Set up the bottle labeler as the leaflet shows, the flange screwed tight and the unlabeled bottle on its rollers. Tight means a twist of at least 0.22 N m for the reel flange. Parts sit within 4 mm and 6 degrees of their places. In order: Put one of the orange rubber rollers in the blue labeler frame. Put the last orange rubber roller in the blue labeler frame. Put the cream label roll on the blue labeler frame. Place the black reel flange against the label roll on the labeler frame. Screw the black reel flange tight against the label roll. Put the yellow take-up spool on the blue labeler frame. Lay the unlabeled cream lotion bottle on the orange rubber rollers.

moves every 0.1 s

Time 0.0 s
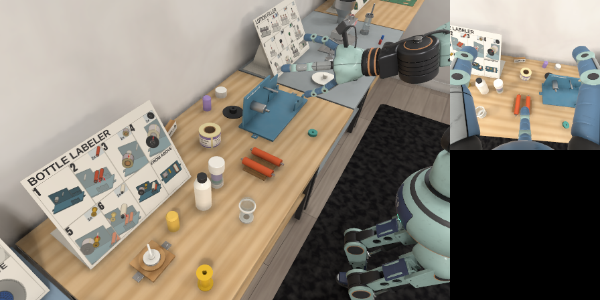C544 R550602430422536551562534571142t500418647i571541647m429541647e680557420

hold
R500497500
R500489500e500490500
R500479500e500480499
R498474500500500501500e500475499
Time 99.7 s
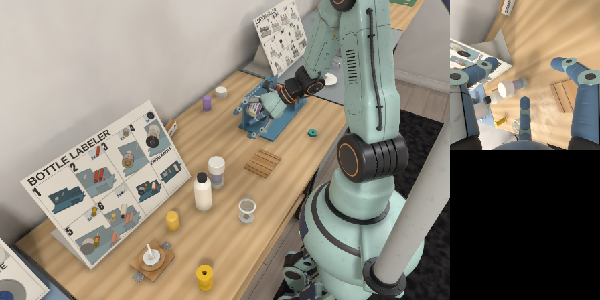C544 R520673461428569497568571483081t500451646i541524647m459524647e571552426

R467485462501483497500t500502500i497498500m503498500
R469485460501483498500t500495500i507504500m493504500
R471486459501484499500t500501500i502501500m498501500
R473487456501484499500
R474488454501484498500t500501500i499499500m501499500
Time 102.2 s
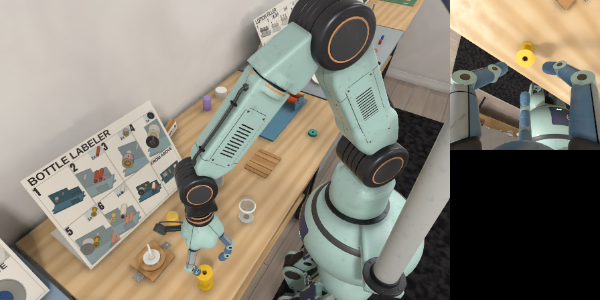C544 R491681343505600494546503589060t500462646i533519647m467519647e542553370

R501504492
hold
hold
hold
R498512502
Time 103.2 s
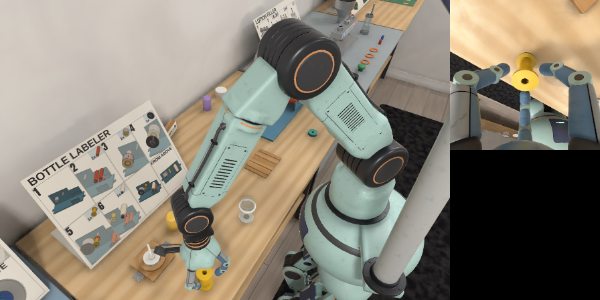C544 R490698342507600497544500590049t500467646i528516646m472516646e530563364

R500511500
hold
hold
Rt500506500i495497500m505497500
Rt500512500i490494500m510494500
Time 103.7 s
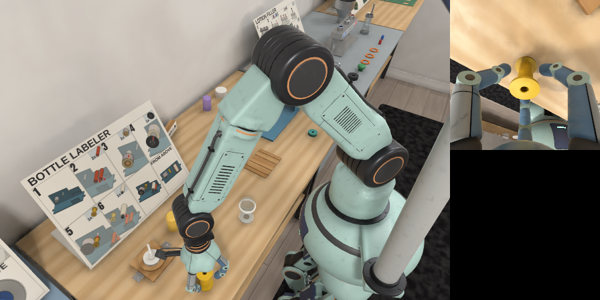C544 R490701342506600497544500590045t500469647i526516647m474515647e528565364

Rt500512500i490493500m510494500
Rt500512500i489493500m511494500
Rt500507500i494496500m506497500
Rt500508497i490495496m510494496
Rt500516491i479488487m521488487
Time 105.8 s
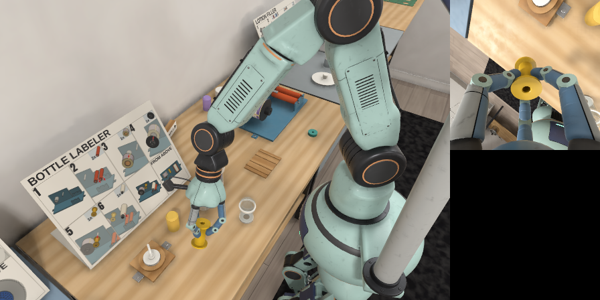C544 R488675361486592465552537577018t500484645i516509646m485508645e549548384

R500481541493507509500
R501481545494507510500
R502483549494508510500
R503485551495508510500
R505486552498508510500m530486479
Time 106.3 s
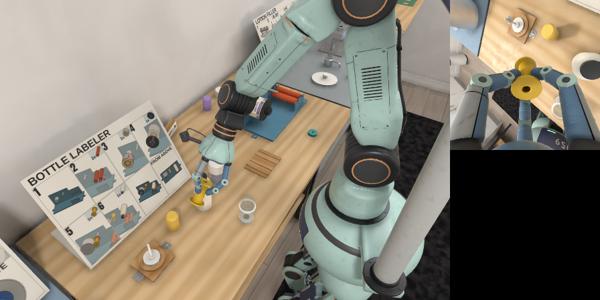C544 R489665387463583458554556564018t500484645i516509646m486508645e561544393

R507489553499509509500
R509491552500509508500
R511493552501509507500
R514495552502510506500
R517498551503510505500
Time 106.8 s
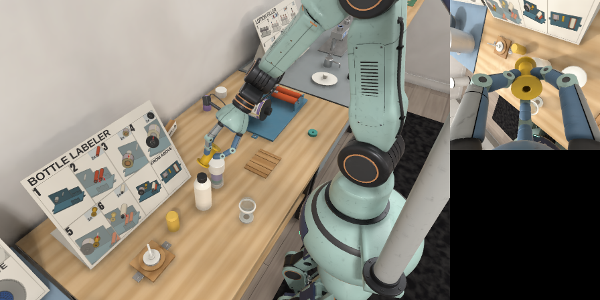C544 R494660416445577467555563554018t500484645i516509646m486509645e567544398

R520499549504509505500
R521501549504509504500
R524502548504509503500
R526503546504509503500
R528505545505510503500
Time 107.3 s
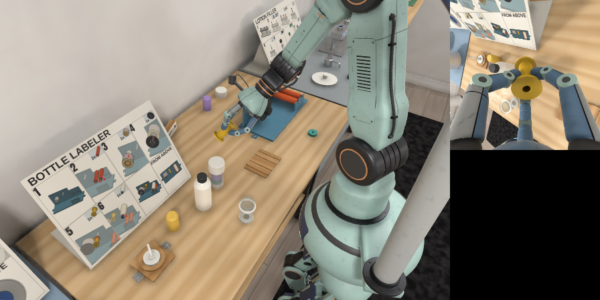C544 R507660442434573482559565549017t500484645i516509646m486509645e570544406

R530506544505510503500
R533507542505510503500
R534508541506510503500
R535509538506510504500
R537510537506510504500
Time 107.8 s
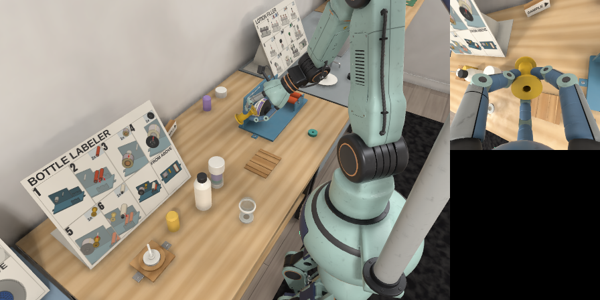C544 R526664466427568503562565543017t500485645i516509646m486509645e574547417

R538511536506510505500t501521488i468483475m528486480
R538512534507510506500
R541514533508511508500
R541515533508511509500
R539517533508511510500
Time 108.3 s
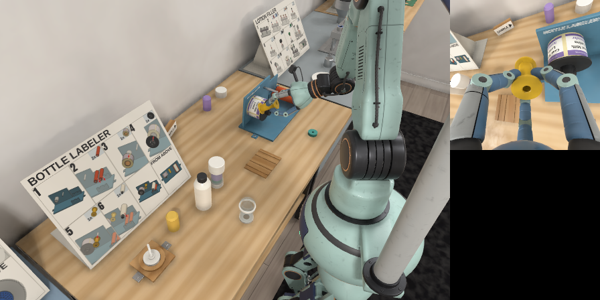C544 R547671485420555526560569540017t500485645i516509646m486509645e586555434

R537518532509511511500
R534520531509510513500
R529521530509508513500
R525522529510508514500
R520521528510508514500
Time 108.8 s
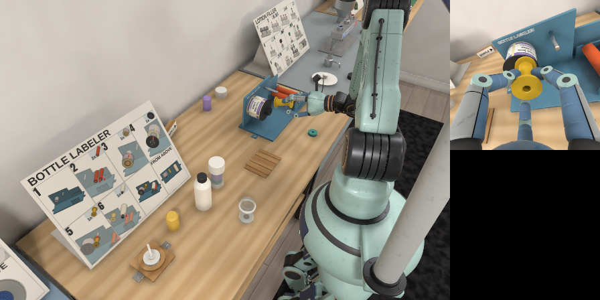C544 R563681502416527547549575544017t500485645i516509646m486508645e603576456

R516521527509507514500
R512519524509506513500
R507515519507505510500
R503509512505504507500
R501504506t501521488i468481474m529488480
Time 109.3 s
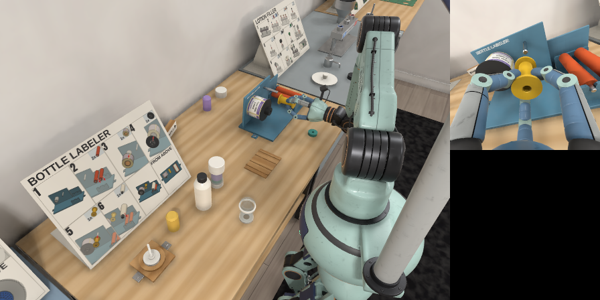C544 R568688513418505556539577550017t500485645i516509646m486508645e610598468

hold
hold
hold
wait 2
R499501500
hold
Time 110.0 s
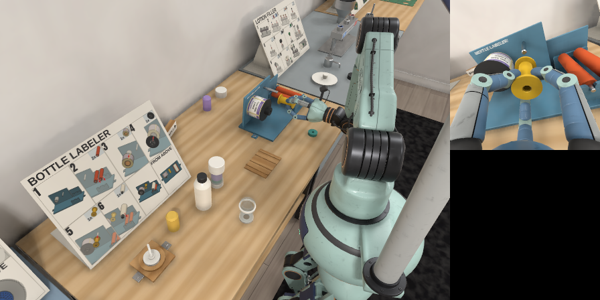C544 R568688513418505557539578550017t500485645i516509646m486509645e610599469

hold
Rt501520489m528488481
hold
R500499500
R498492503501500501500
R496486507502501501500
R494487508502501501500
R492491508
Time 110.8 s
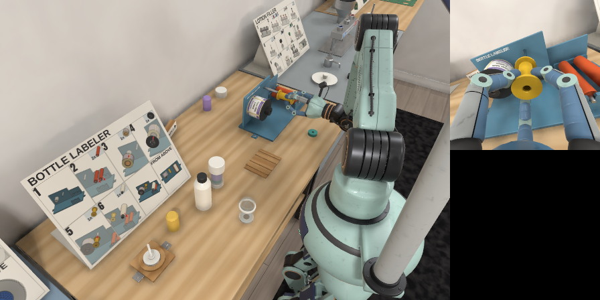C544 R567684515418503558539577551017t500484645i516509646m486509645e607596468

R488496509501500501500
R485499510
R482500512t501520488i467482473
R480500513t501520488
R480500513t501520489
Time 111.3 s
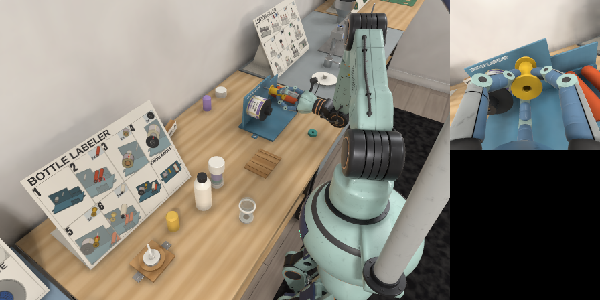C544 R558683522418502557538577552017t500485645i516509646m486509645e599597470

R482500512t501520489
R487500509t501520489m528488482
R492500505t501520489
R496500502t501520489
Rt501520489
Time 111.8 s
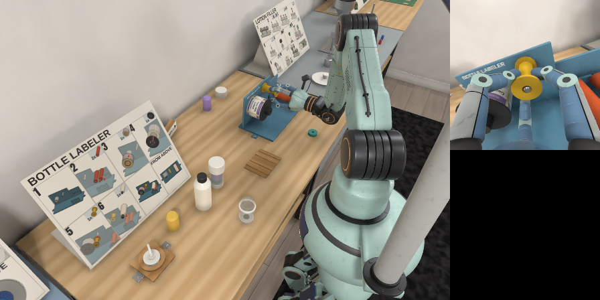C544 R552683526418502558538577551017t500485645i516509646m486509645e594597470

Rt501520489
Rt501520489
R499500500t501520489
Rt501520489
Rt501520489
Rt501520489
R500500500t502519489
Rt502519489
Rt502519489
Rt502519490
Rt501519490i468482475m526488484
R499500500t501509496i483490490m514495493
R499500501t500499500i500500501m500500501
Rt500498500i502501500m498501500
Rt500496500i503502500m497502500
R498500501t500488500i509506499m490506500
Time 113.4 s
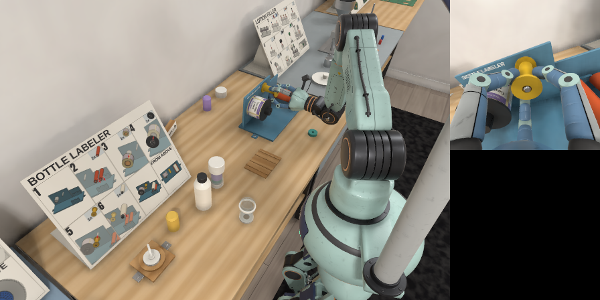C544 R552683526418502558538577551023t500482645i519511647m484510646e594597470

Rt500480500i516510499m482511500
Rt500485501i512507500m485508501
Rm492504501
hold
hold
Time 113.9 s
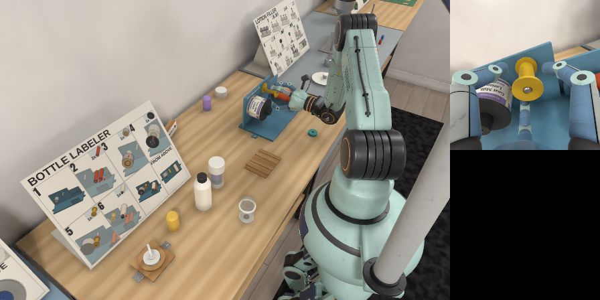C544 R552683526418502558538577552058t500463646i532519646m468518647e594597470

R506500496
R516500489
R524498483498500497500
R525495480495499492500
R516492479492499489500
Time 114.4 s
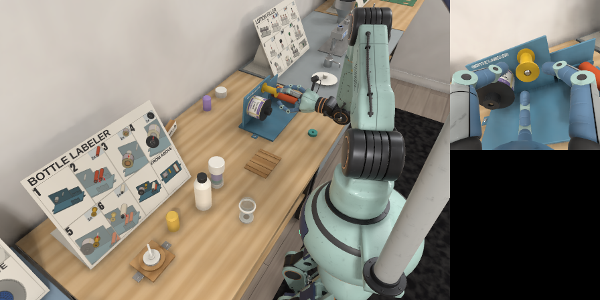C544 R562682518419511557544576548058t500463647i532519646m468518647e601592467

R505489480490498486500
R495487480489497485500
R488485478489496485500
R482483474489495485500
R477482470489495485500i499500500
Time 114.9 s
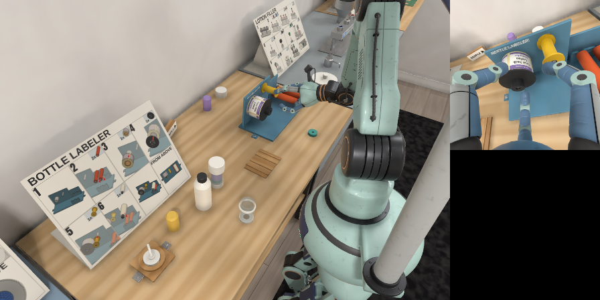C544 R557675505423544546561570536058t500463647i532519646m468518647e595568451

R472481466490494486500
R468481464490493487500t500501500
R466482463490493488500i499499500
R465483463491492490500i500499500m501499499
R465484462492492491500t500502500i497498500m505497499
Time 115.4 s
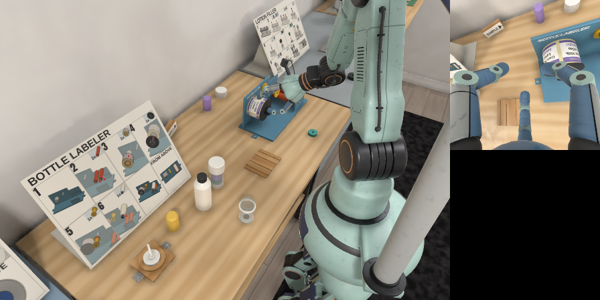C544 R539666484431567528572561533056t500464646i531518646m469518647e580550425

R466486462493492492500t500501500i500500501m501499500
R466488462493492492500t500503500i497498500m503498500
R465489461493492492500t500501500i499500500m499501500
R466490460493492492500t500499500i499500500
R468492460494492492500t500499500m499501500
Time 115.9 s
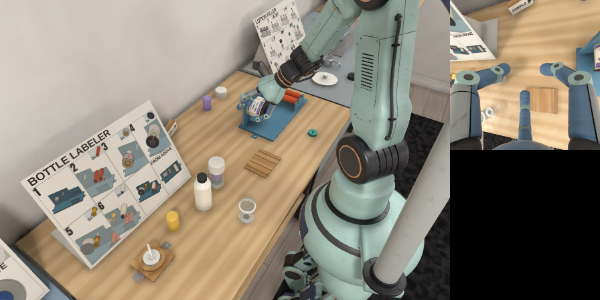C544 R521660462440579510576553537052t500466646i529517647m470517646e575543405

R470494462495492492500
R472496463496493492500t500501500i500499500m501500500
R475498465496494492500
R477499467497495492500
R479500469497495491500
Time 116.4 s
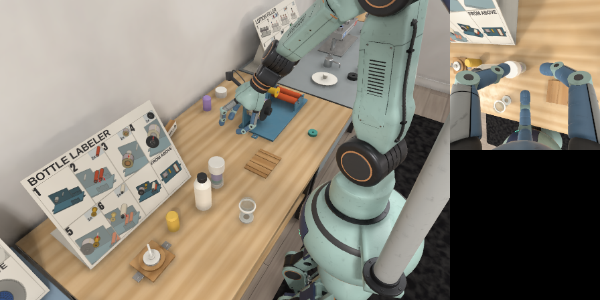C544 R507659443453588499580542543051t500466646i529517647m471517646e574542395

R480501470498495491500i499500500m500499500
R482503471498496492500
R482504471499496491500
R483505472499496490500
R484505471500496490500m501500500
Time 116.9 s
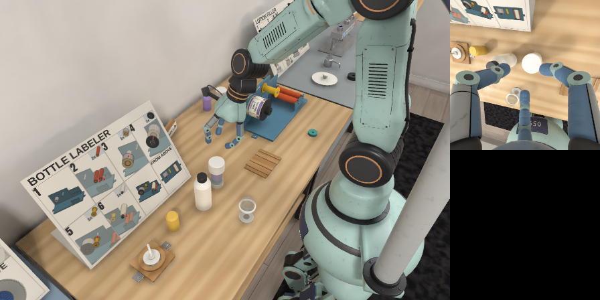C544 R498661427471595495582528549051t500466646i529517647m471516646e570542394

R484506471500497490500
R484506471501497489500
R484508469502497488500
R484508469503498487500
R486507472503498488500
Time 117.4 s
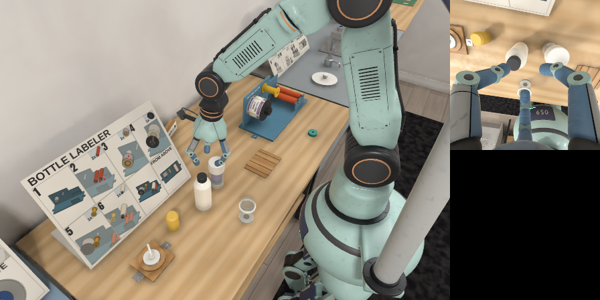C544 R490665410493600498584507555050t500466646i529517647m472516646e559545393

R490505479503499491500
R494503488502499495500
hold
hold
hold
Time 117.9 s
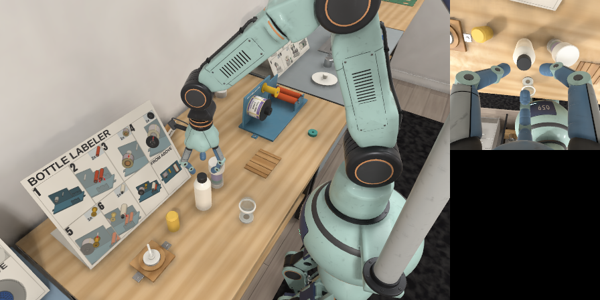C544 R488666406500600501583500556050t500466646i529517647m472516646e553547392

hold
R499508500t500501500i499499500
R498516500t500505499i493496498m506496498
R497523500t500504500i497498500m503498500
R496524500t500507498i491495497m508495497
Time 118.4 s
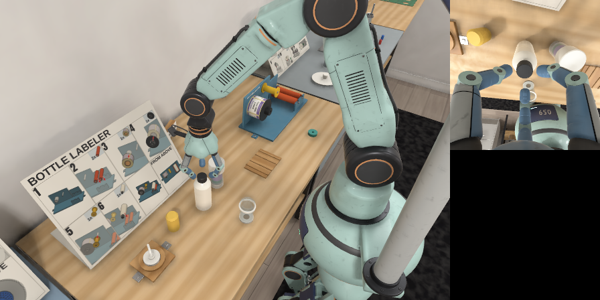C544 R487674406500600500583500556041t500471646i524514646m475514646e548549393

R497521501t500502501i500500501m501500501
R499514501t500506498i492495497m508496498
R500507500t500498501i502501502m497502502
Rt500499501m498501502
Ri505503502m496502502
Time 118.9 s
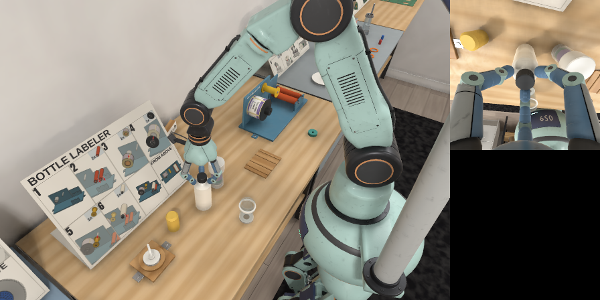C544 R486679406500600501583500556038t500472646i522513646m477514647e544552394

Rt500504501i496498501m504498501
Rt500512500i490494500m511494500
Rt500513500i489494500m511493500
Rt500504499i495497498m505497498
Rt500511493i484491490m516491490
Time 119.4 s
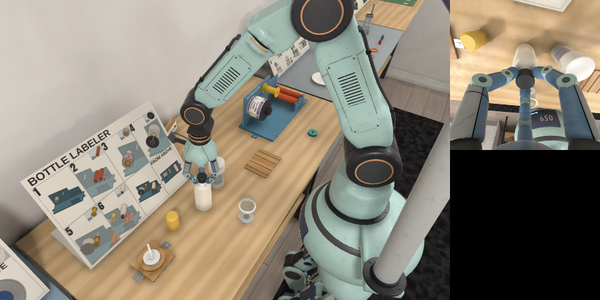C544 R486679406500600501583500556025t500480648i518510648m482511648e544552393

Rt500520487i473484480m527484480
Rt500525485i469483476m531482476
Ri470483478
hold
hold
R500487500i470484478
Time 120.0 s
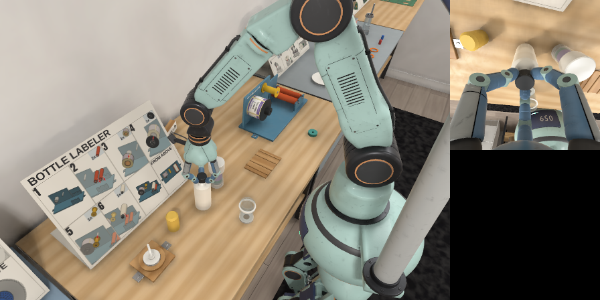C544 R486679406500600501583500556022t500481646i516509646m483510646e544552394

R501474502499501502500
R503467507497503508500
R506465513495504513500
R508466519494505515500
R509470525495507516500
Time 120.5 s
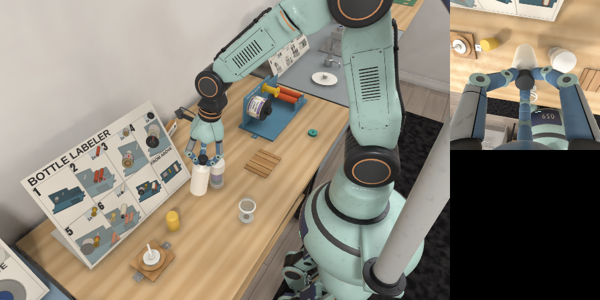C544 R488663411482598495585518550022t500481646i516509646m483510646e561544393

R511473530496508516500
R514473534497509516500
R518474539498510515500
R520478542499510513500
R522481544499510511500
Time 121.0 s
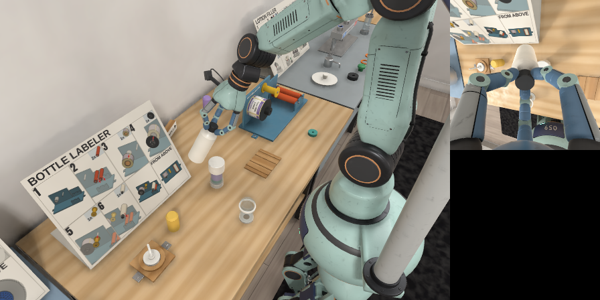C544 R495648431454589495583545534022t500481646i516509646m483510646e577541389

R523484545500510510500
R524488545500511509500
R526490545500511508500
R526492545500511507500
R526494545501511506500
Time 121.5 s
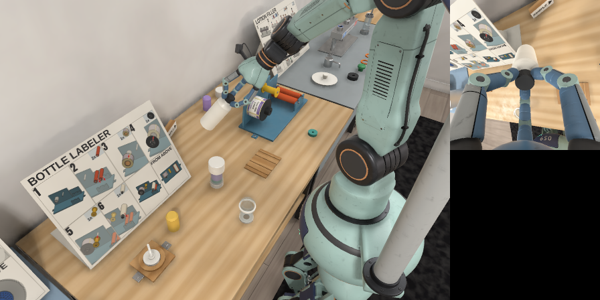C544 R509641456440580505579559517022t500481646i516509646m483510646e579541390

R528495546501511506500
R528496545501510505500
R528498545501511505500
R528499545501511505500
R529501544501511505500
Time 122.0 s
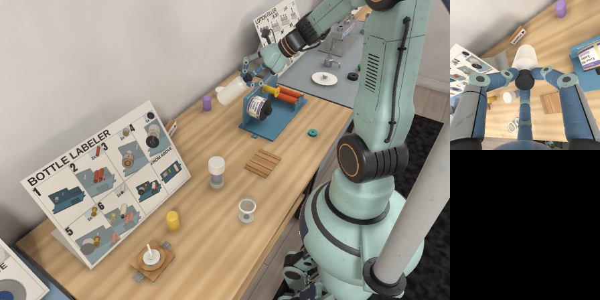C544 R524640481434573518574567502022t500481646i516509646m483510646e578542401

R529501544501511506500
R530502544501510506500
R531504543502510506500
R531505542502510507500
R532506542502510508500
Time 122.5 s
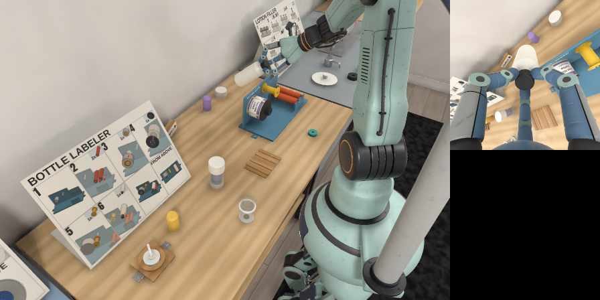C544 R541641505431565532565575490022t500481646i516509646m483510646e581546417

R532508541503509509500
R533510539503509510500
R535513537504508511500
R535517535504507511500
R537522532505507513500
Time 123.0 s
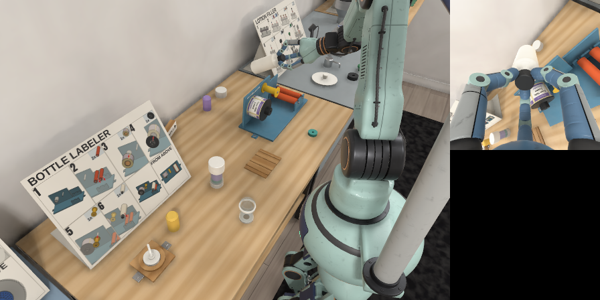C544 R559647527426549546548586485022t500481646i516509646m483510646e591556437

R538526528506506515500
R538532522506505516500
R535536514506503516500
R533541506506502515500
R530544500506501515500
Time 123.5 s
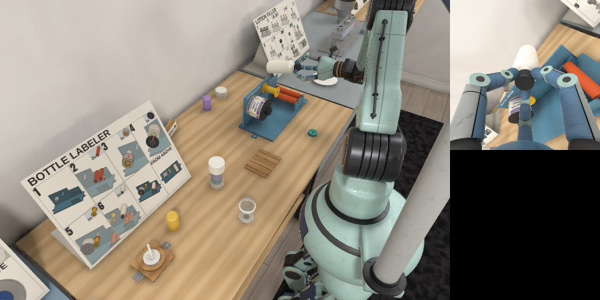C544 R579665538420522555521597492022t500481646i516509646m483510646e608579458

R527545495505500514500
R523543492505500513500i470485479
R516534492504499510500
R509523494502499506500
R504512497501500503500
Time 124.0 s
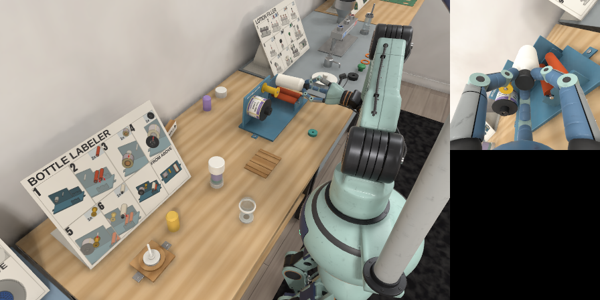C544 R589684534417502555502600499022t500481646i516509646m483510646e621605467

R501503499
R500500499501500501500
hold
hold
R496505504
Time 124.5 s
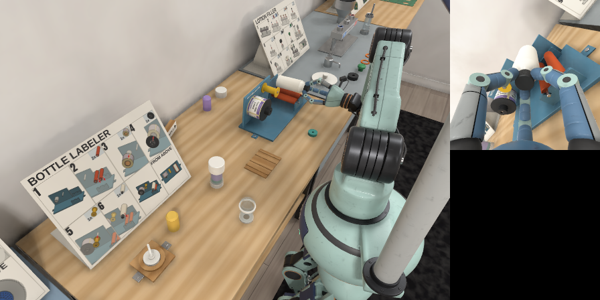C544 R590685534417500555500600500022t500481646i516509646m483510646e621606468

R492510507500501500500
R492511507
R495511504
R498510501
R500508500500500500500
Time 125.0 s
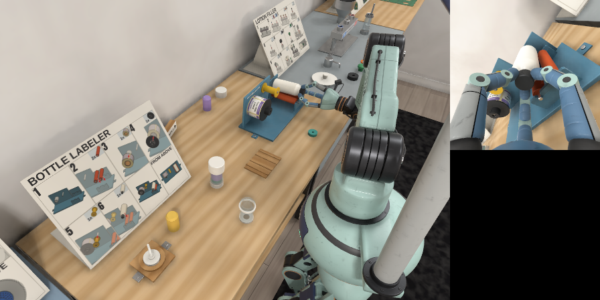C544 R587691537417501556501600500022t500481646i516509646m483510646e619612470

R500507500
R500506500
R500503500
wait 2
Rt500512495i484491492m517490491
R500501500t500499500i499500500m501500500
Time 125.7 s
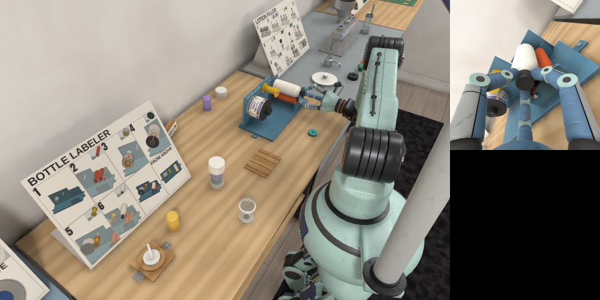C544 R587693537417501556501600500022t500481645i516510646m482510646e620614471

Rt500498500i502501500m498501500
Rt500496500i503502500m497502500
Rt500493500i507504500m494503500
Rt500492501i508504500m494504500
Rt500495501i506503500m496502500
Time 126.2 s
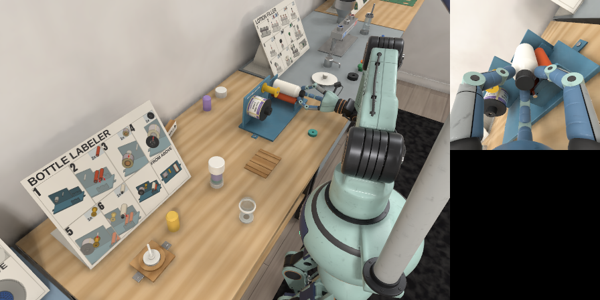C544 R587694537417501556501600499037t500473646i522513646m476514647e620614471

hold
R505499497
R513498491499500499500
R518490487497500496500
R521477486494500492500
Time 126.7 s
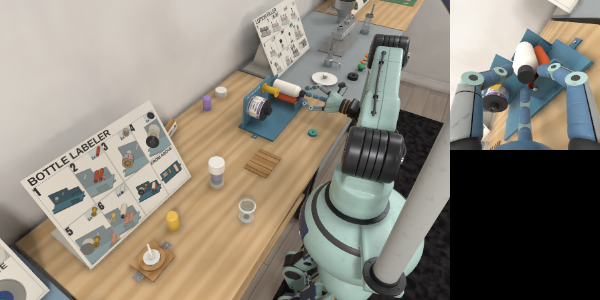C544 R592692533417504556503600497042t500472647i525515646m475514647e623610468

R520468487492500489500
R518466488492500488500t500499500
R514471490493499489500
R510479493495499492500
R506488497497500495500
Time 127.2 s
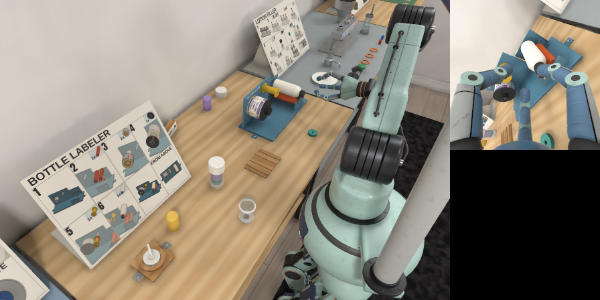C544 R600677527420526554522596485042t500471647i526515646m475514647e624586457

R503495499
hold
hold
hold
hold
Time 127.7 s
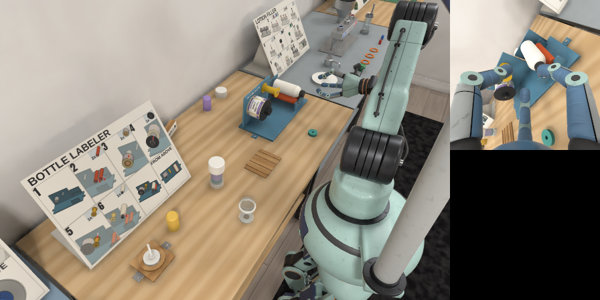C544 R601676527421529554524596484042t500471647i526515646m475514647e623584456

hold
hold
hold
hold
hold
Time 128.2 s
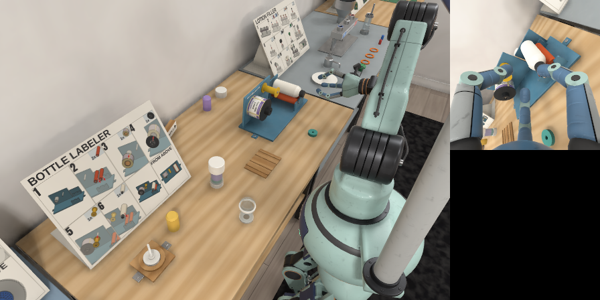C544 R601676527421528554524596484042t500471647i526515646m475514647e623584456

done
